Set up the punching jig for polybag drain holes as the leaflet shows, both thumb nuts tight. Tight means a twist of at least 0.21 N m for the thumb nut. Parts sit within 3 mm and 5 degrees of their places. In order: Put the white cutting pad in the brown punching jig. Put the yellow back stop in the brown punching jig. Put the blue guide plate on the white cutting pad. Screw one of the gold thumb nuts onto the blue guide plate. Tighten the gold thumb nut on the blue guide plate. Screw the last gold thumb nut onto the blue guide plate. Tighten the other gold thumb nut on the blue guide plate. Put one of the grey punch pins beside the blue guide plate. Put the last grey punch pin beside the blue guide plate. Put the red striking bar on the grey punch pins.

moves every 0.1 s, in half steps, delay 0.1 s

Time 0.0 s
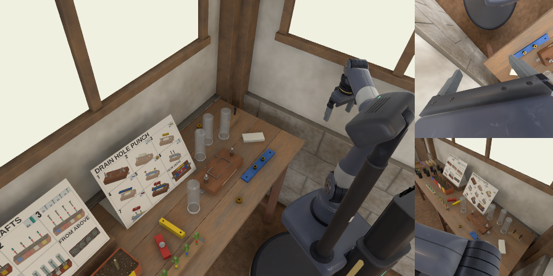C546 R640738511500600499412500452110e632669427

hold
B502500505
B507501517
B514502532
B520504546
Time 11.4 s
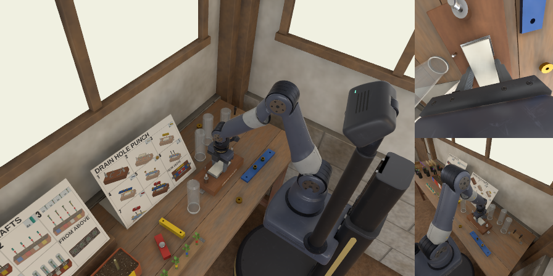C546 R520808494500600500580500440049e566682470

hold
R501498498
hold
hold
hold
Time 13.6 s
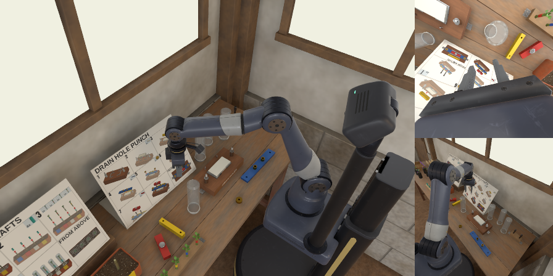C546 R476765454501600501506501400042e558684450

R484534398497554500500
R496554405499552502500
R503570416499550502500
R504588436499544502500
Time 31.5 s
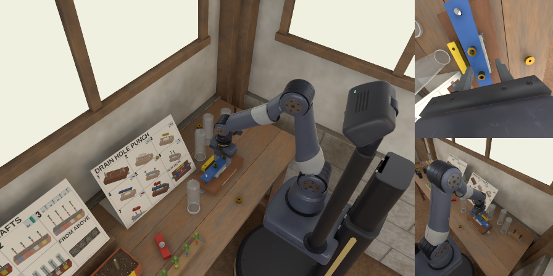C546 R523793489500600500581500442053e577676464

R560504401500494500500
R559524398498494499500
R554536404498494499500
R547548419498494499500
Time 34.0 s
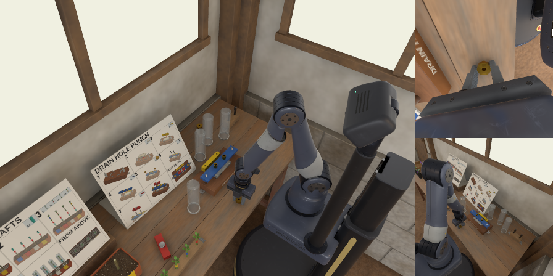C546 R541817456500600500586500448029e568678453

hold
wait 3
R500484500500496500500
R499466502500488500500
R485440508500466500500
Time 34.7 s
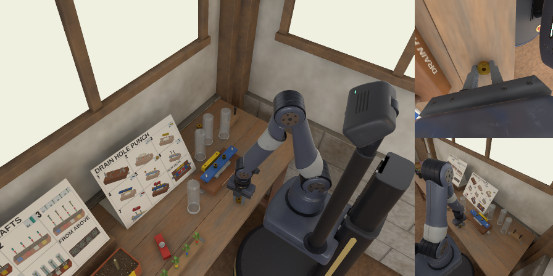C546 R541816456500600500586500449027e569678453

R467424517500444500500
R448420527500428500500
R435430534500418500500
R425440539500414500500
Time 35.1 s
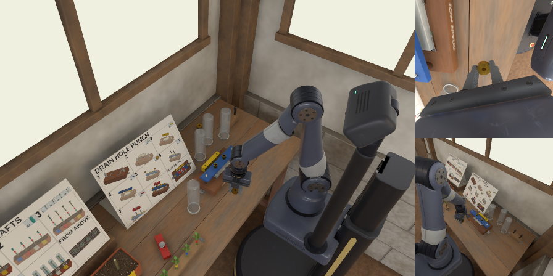C546 R534801459500600500599500485027e582673453

R420446542500410500500
R421456541502410501500
R425464539502410501500
R439474532502420501500
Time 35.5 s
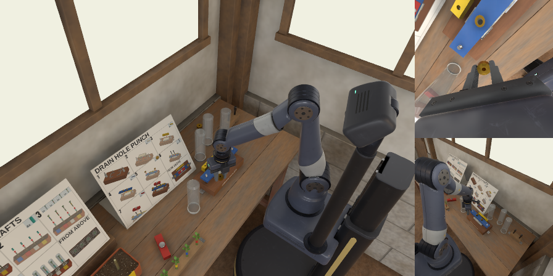C546 R517790468501600500587500549027e578674455

R457486524500436500500
R474494515499454502500
R489500507500472503500
R499500502502488501500
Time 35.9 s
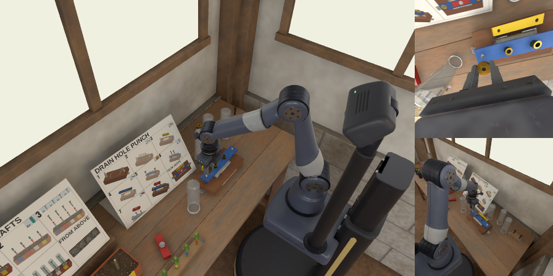C546 R507786473501600500553500585027e572677457

hold
hold
R497506503
R495514506
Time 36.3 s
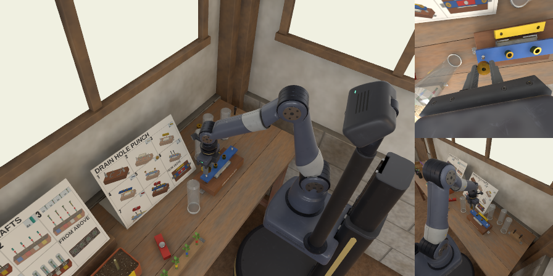C546 R506787474500600500548499588027e572677457

R495520506
R497522503
R499524502
R502524501
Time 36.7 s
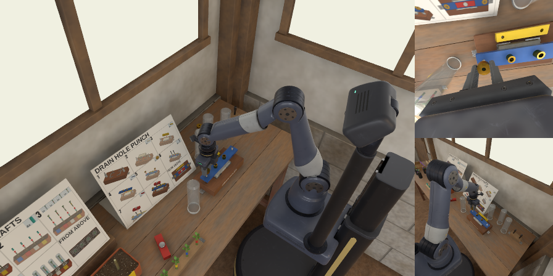C546 R505791474500600500549499587027e569678458

R502522501
R502516501
R502508501
hold
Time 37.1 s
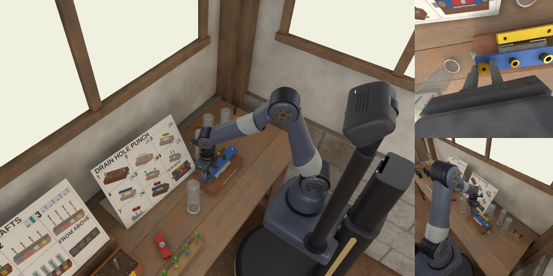C546 R505796474500600500549499587027e566680459

hold
R502500501500546500500
R502500501500592500500
R502500501500608500500
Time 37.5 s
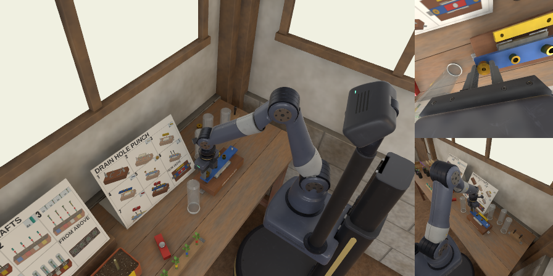C546 R505796474501600500568499573027e566680459

R502500501500608500500
R502500501500610500500
R502500501500610500500
R502500501499610502500
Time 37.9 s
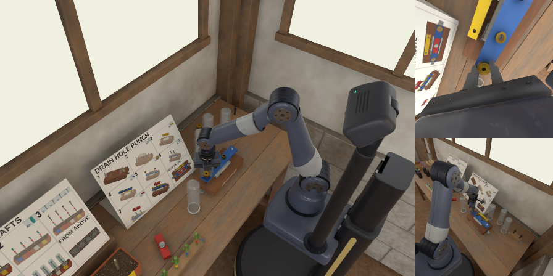C546 R505796474501600500600499500027e566680459

R502500501499610502500
R502500501500610500500
R502500501500610500500
R502500501500612500500
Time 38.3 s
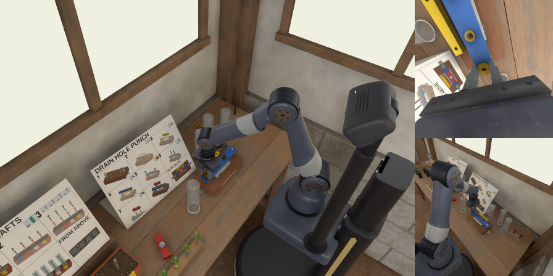C546 R505796474501600500568500426027e566680459

R502500501500612500500
R502500501499610502500
R502500501499610502500
R502500501500612500500
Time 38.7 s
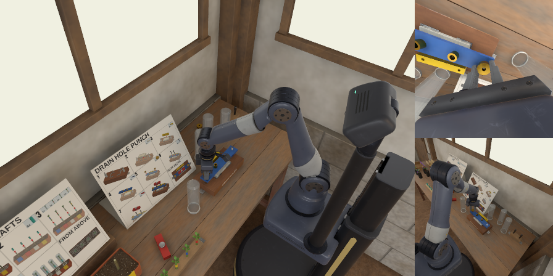C546 R505796474500600500491500400027e566680459

R502500501500610500500
R502500501499612502500
R502500501499610502500
R502500501499610502500
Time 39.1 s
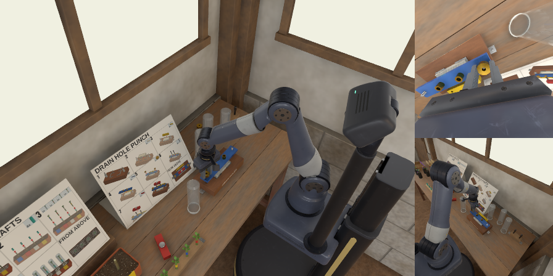C546 R505796474500600500414500449027e566680459

R502500501499610502500
R502500501499610502500
R502500501499612502500
R502500501499610502500
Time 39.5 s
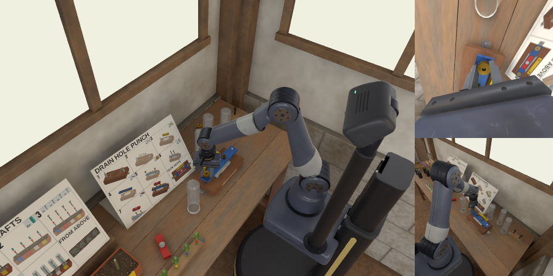C546 R505796474500600500402500519027e566680459

R502500501499610502500
R502500501499612502500
R502498501500610500500
R502498501500610500500
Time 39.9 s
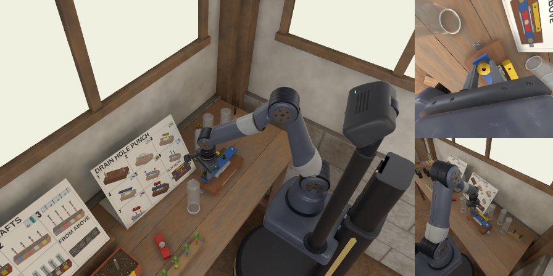C546 R505796474500600500448500586027e566680459

R502498501499602502500
R502498501500566500500
hold
hold
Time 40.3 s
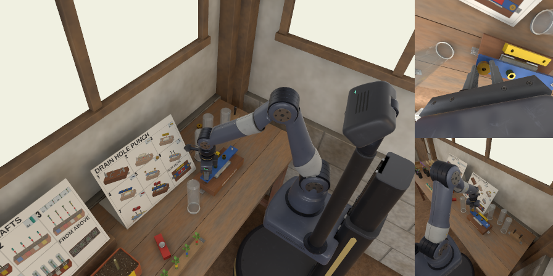C546 R505796474500600500505500600027e566680459

hold
R502498501500500500510
hold
hold
R502500501
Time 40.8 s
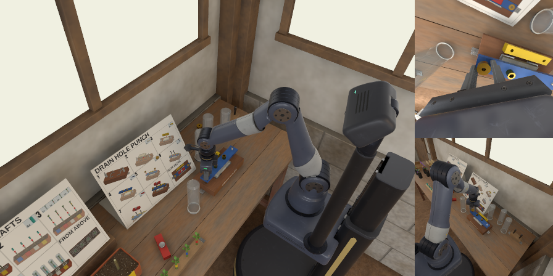C546 R505796475500600500505500600037e566680459

R502500501500476500500
R500500500500434500500
R501498498500406500500
R503498500499398502500
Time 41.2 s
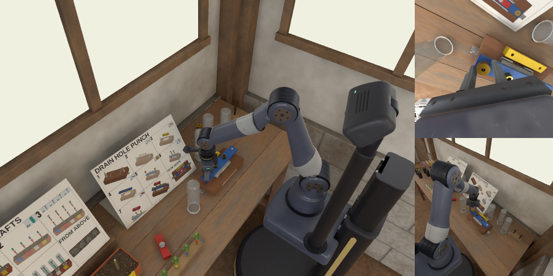C546 R505796475500600500482500598037e565680459

R503498500499396502500
R502500501500398500500
R502500501502396501500
R502498501502394501500
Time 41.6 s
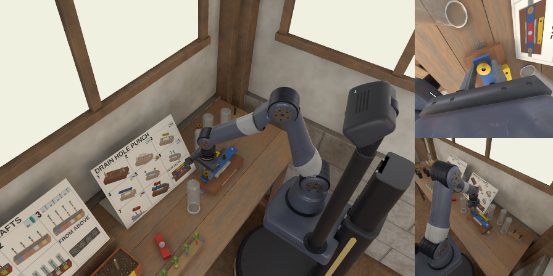C546 R505796474500600500419500559037e565680459

R503498500500394500500
R503500500500396500500
R502500501500396500500
R502498501500396500500
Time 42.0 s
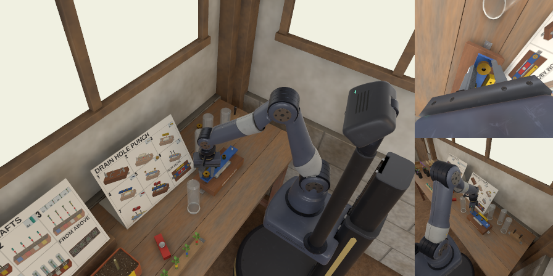C546 R505796474500600500401500483037e566680459

R502498501500396500500
R502498501500398500500
R503498500500394500500
R503500500500394500500
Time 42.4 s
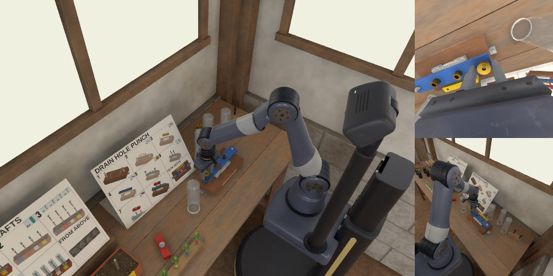C546 R505796475500600500442500419037e565680459

R503500500500396500500
R502498501500396500500
R500498500502398501500
R502500501502396501500
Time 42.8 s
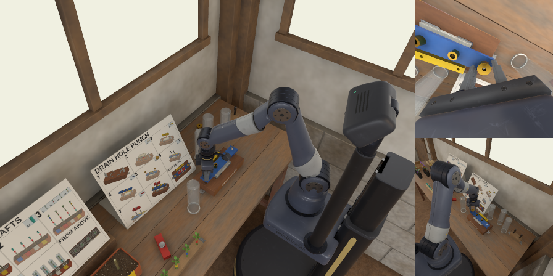C546 R505796475501600500527500404037e565680459

R503500500500396500500
R502498501500394500500
R502498501500396500500
R502498501500396500500
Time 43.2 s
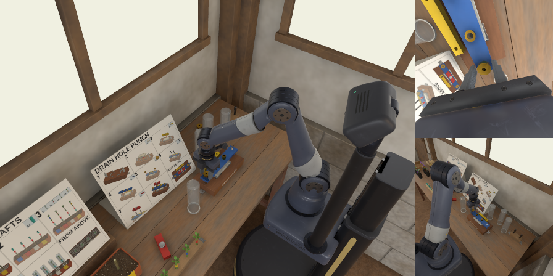C546 R505796475501600500581500442037e565680459

R503498500500396500500
R503500500500396500500
R502500501500394500500
R502498501499396502500
